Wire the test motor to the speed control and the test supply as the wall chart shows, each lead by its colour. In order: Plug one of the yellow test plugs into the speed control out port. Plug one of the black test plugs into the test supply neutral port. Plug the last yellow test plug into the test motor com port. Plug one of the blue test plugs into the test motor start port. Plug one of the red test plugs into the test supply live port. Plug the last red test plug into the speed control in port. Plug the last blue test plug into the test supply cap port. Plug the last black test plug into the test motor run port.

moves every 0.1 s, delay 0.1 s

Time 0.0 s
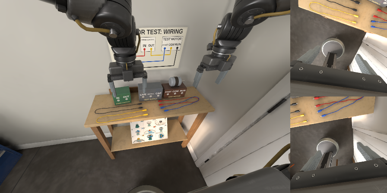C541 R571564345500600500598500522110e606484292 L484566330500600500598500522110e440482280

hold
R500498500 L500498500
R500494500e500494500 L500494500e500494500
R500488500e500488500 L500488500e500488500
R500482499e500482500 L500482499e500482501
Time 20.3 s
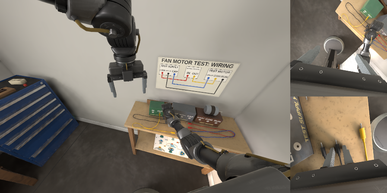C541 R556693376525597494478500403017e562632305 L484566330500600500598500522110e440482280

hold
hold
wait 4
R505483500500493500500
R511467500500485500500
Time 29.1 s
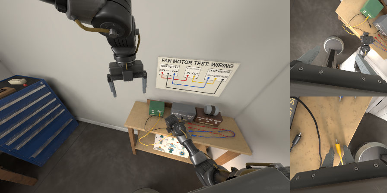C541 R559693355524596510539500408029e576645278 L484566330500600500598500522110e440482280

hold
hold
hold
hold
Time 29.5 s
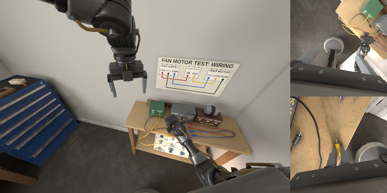C541 R559693355524596510539500408012e576645278 L484566330500600500598500522110e440482280

hold
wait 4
R503485501500497500500
R508468502500494500500e495501499
R516458502500492500500e495501498
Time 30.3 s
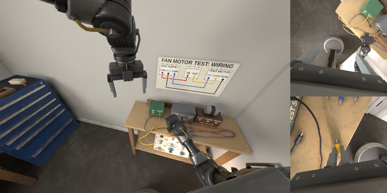C541 R560687355524596512543500410012e575645277 L484566330500600500598500522110e440482279

R525461501500490499500
R544472501500487499500
R562485503499486499500
R570494505499485500500
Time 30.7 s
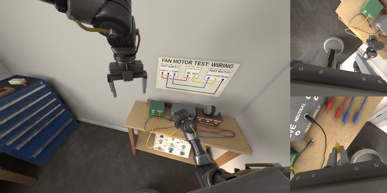C541 R573676355522596515556500417012e575646276 L484566330500600500598500522110e440482280

R570497507500485500500
R569499506501485499500
R569499506501485499500
R564500506500485499500
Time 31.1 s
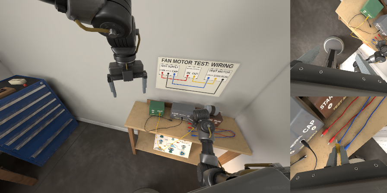C541 R601675358518597519572500431012e576646275 L484566330500600500598500522110e440482280

R560501508500485499500
R554504508500483499500
R547508509500481499500
R538513510501479499500
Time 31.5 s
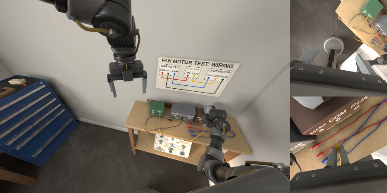C541 R624676361513597522586500449012e580643283 L484566330500600500598500522110e440482280

R528516512501478500500
R516512513501483500500
R508506513500491499500
R503502508
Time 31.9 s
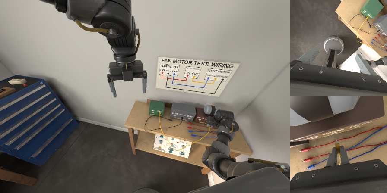C541 R635682366507596526596500474012e588637290 L484566330500600500598500522110e439482280

hold
hold
hold
R500500502496500502500
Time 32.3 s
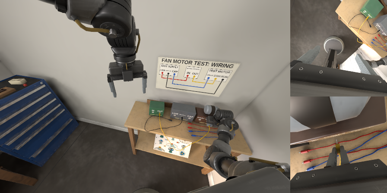C541 R635682367508596526597499474012e589637290 L484566330500600500598500522110e440482280

R501501505492500503500
R502500507
R502501506
R501500505
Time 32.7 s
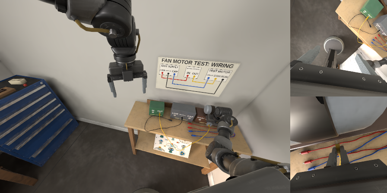C541 R636682369505598518597500474012e592633294 L484566330500600500598500522110e440482279

R501499504
hold
hold
hold
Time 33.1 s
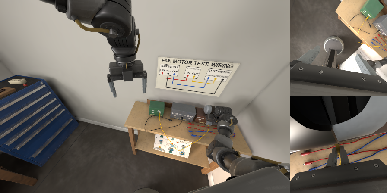C541 R636682370505598518597500474012e593632296 L484566330500600500598500522110e440482280

R501500505
R502500508
R503500510
R503500510
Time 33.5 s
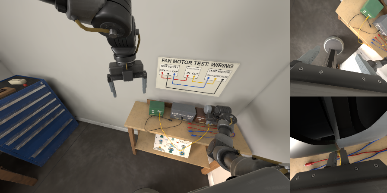C541 R637682372505598518597500474012e595631298 L484565330500600500598500522110e440482280

R503500510
R502500506
R501500503
R500500500
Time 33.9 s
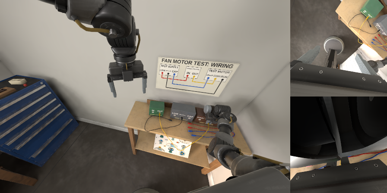C541 R637682373505598518597500474012e595630298 L484565330500600500598500522110e440482280

R500500498
R499499497
hold
hold
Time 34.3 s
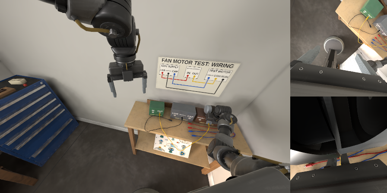C541 R637682372505598519597500474012e594631296 L484566330500600500598500522110e439482279

hold
R498499497499500500521
hold
hold
hold
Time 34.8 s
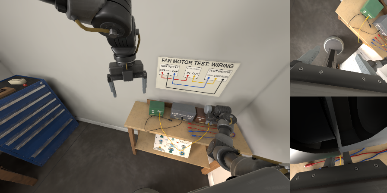C541 R636682372505598518597500474028e594631296 L484566330500600500598500522110e440482279

R500500500
hold
hold
hold
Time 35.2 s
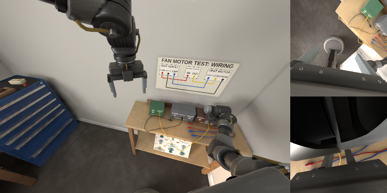C541 R636682372505598518597500474033e594631296 L484566330500600500598500522110e440482280

R498493494500495500500
R495482484500485500500
R492480478500476500500
R488489480500471500500
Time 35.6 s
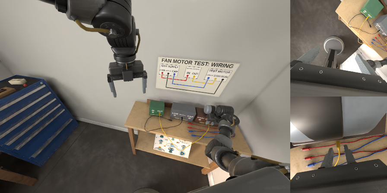C541 R635678368503598519599500487033e592632296 L484566330500600500598500522110e440482280

R484499486501468501492
R480504492504467502500
R477504497506466503500e482495516
R475503499506466502500e484492518
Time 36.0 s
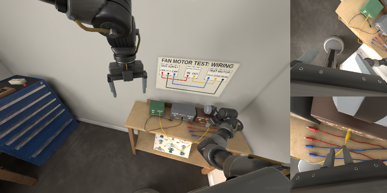C541 R627677363490597523593501537025e582633300 L484566330500600500598500522110e440482280

R475502499505466501500
R476502498504467499500
R476502498503467498500
R476503498501467497500e488496507
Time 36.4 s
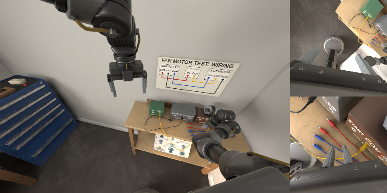C541 R618678362481596522569497572025e577631305 L484565330500600500598500522110e440482280

R476504497499467497500e488499503
R474505496498467497500e487502500
R469507496497468498500e485502500
R463511496496469500500e484503499
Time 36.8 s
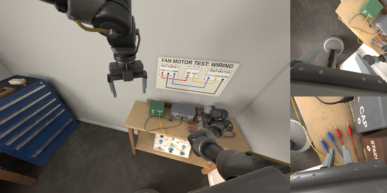C541 R606681361477597509524496597025e571630307 L484566330500600500598500522110e440482280

R467510497496476502500e487503498
R482505498e493502498
R496501499
R501500499500500500500
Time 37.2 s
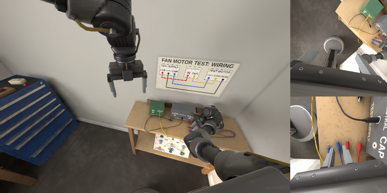C541 R598683360474597501503500600025e567631306 L484565330500600500598500522110e440482279

hold
R500507499500500500504
R499520499
R499526498
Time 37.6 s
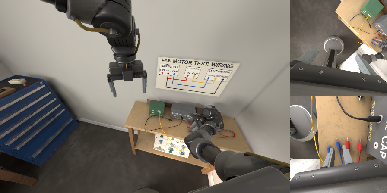C541 R598685360474597500502500600025e568631306 L484565330500600500598500522110e440482280

R500522498
R501513499
R500506500
hold
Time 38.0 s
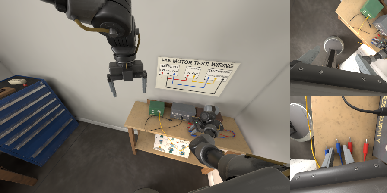C541 R597693359474597500502500600028e573634301 L484565330500600500598500522110e439482280

hold
R499500500500500500472
hold
hold
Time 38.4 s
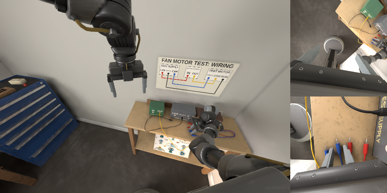C541 R598693360474597501503500600022e574634301 L484565330500600500598500522110e440482280

hold
hold
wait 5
R505482502501507500500
R509466504501515500500
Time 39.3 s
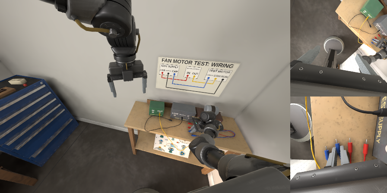C541 R598693359474597501503500600012e572634302 L484565330500600500598500522110e440482280

R510465506500524500500
R510476506499530500500
R510487506499533500500
R511494506500533501500
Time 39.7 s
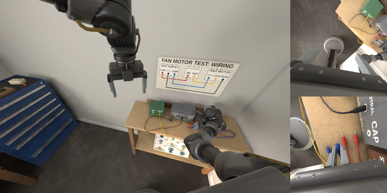C541 R602681362475596509532499595012e567632305 L484565330500600500598500522110e440482280

R510498506500533500500
R510500505500533500500
R509500505500533500500
R510501504501533500500
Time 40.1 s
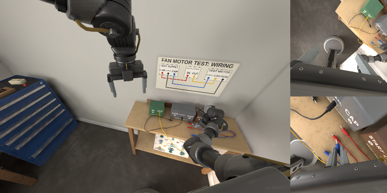C541 R606680364483596520576500565012e566636299 L484565330500600500598500522110e440482280

R510501504501533499500
R511501504500532499500
R512500505500532500500
R514501506501532500500
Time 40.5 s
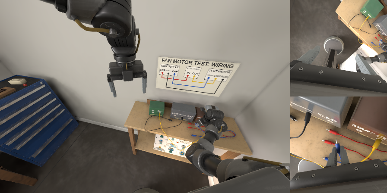C541 R611680366494597525597500524012e570640292 L484565330500600500598500522110e440482280

R517503506501533500500
R518505507500531500500
R515504510500522500500
R510502512500511500500
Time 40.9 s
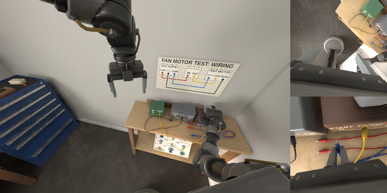C541 R617681369504596526599500484012e577641288 L484565330500600500598500522110e440482280

R505500509501504500500
hold
hold
hold
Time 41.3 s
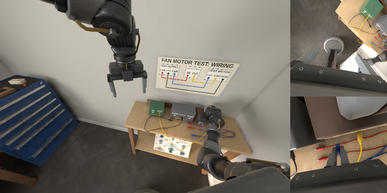C541 R619682372507596526596500474012e580640289 L484566330500600500598500522110e440482279

hold
hold
R501500502
R503500504499500500500
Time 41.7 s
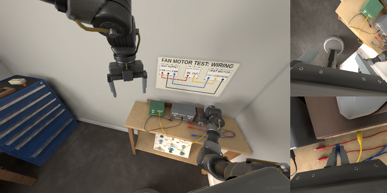C541 R619682372507596526597500474012e580640290 L484565330500600500598500522110e440482280

R503499505
R503499506
R502500507
R502499509
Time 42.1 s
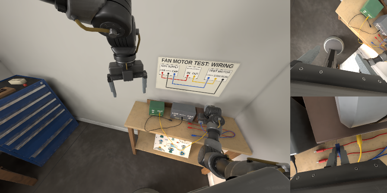C541 R621682374507597525597500474012e582638292 L484565330500600500598500522110e440482280

R503500511
R503500511
R503500509
R502500506
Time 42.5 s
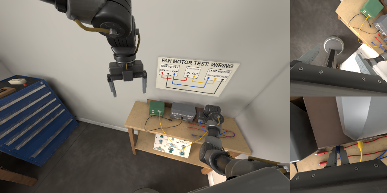C541 R621682377507597524597500474012e584636295 L484565330500600500598500522110e440482280

R501500502
R500500499
R500499497
R499499496
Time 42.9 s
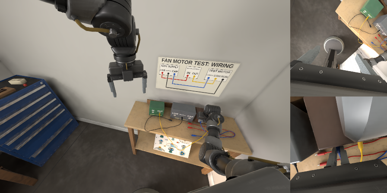C541 R621682377507597525597500474012e584636294 L484565330500600500598500522110e440482279

hold
hold
R498499496500500500521
hold
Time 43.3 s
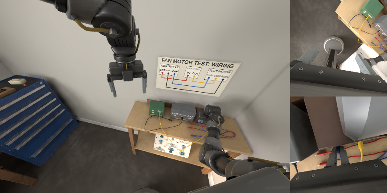C541 R621682376507596526597500474012e583637293 L484566330500600500598500522110e439482279

hold
R499499497
hold
hold
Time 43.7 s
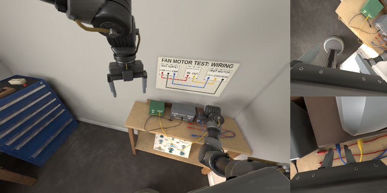C541 R621682376507596526597500474033e583637293 L484565330500600500598500522110e440482280

hold
hold
R499497498500498500500
R497488491500491500500
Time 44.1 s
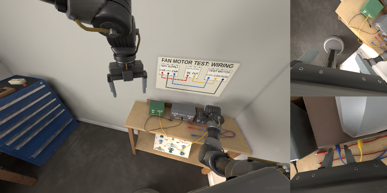C541 R621682376507596526597500475033e583637293 L484565330500600500598500522110e440482279

R495480484500483500500
R494484485500475500500
R495493489499470500496
R496500494499468500500
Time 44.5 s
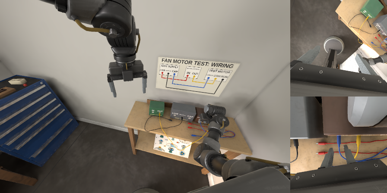C541 R619676371500596527600500501033e578638294 L484565330500600500598500522110e440482280

R497502496499468500500
R497503497500469500500
R497503497500469500500
R497503496500469500500
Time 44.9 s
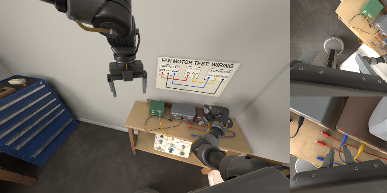C541 R618677369489596524590499544029e576635299 L484565330500600500598500522110e440482279

R497503496500468500500
R498503496500468500500
R498503495499468500500
R498502496499469500500
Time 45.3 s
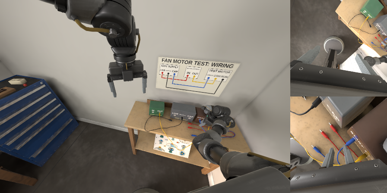C541 R617678368479596517561499579029e579631304 L484565330500600500598500522110e440482280

R495502496500470500500e514488510
R485503498500471500500e505491509
R474504501500475500500
R462509505500485500500
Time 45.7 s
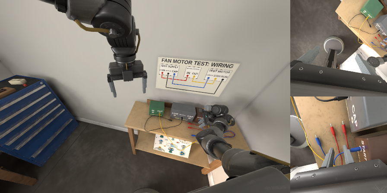C541 R611680367475597505519500598029e582626309 L484565330500600500598500522110e439482280

R458513507
R470511504
R488504502
hold
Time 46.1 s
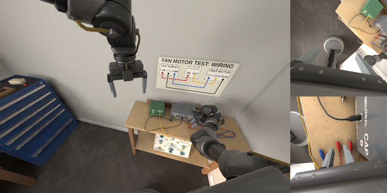C541 R600684369475597504514500599029e576629308 L484566330500600500598500522110e440482279

hold
hold
hold
R498513500500501500500
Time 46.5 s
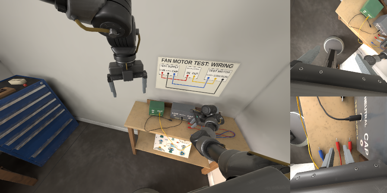C541 R599684369474597504515500599029e576629308 L484565330500600500598500522110e440482280

R496525499500502500500
R497527497
R500517499
R501508500
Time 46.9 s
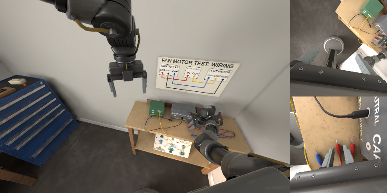C541 R598692368474597504516500599029e580631304 L484565330500600500598500522110e440482280

R499503499
hold
R499502500500500500472
hold
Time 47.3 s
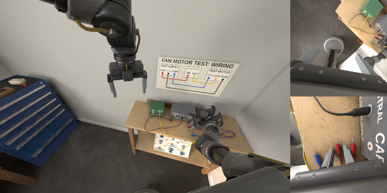C541 R599693368475597505516499599028e582631303 L484566330500600500598500522110e440482280

hold
hold
hold
hold
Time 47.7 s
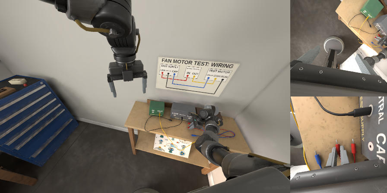C541 R599693368475597504516500599012e581631303 L484565330500600500598500522110e440482280

hold
hold
R497486502500503500500
R493470504500507500500
R485460505501515500500
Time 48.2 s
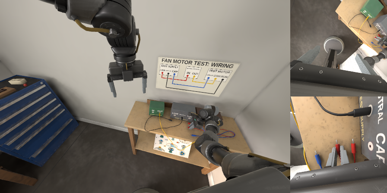C541 R598691369474597505518500598012e580631304 L484565330500600500598500522110e440482280

R479462505501522500500
R475471505502528501500
R475483506504532501500
R476493506507534501500
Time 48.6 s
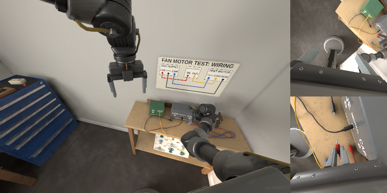C541 R591677371477596514545497590011e562631307 L484565330500600500598500522110e440482280

R477497507509534501500
R476499507507534502500
R475499506503533503500
R476500506500533504500
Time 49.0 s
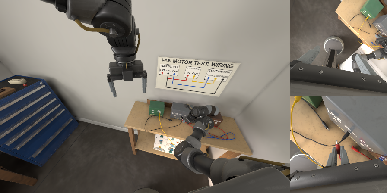C541 R581675374487594532581491558011e553639294 L484565330500600500598500522110e440482279

R477501506497533505500
R478505506494533505500
R479508508491533504500
R481514513493532502500
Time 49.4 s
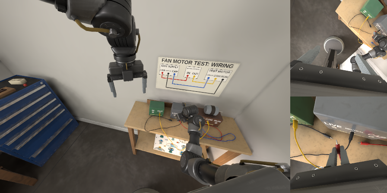C541 R571676376499595531600498509011e562643287 L484565330500600500598500522110e440482280

R485516517497528501500
R493513516500518501500
R499506514501509501500
R501501509
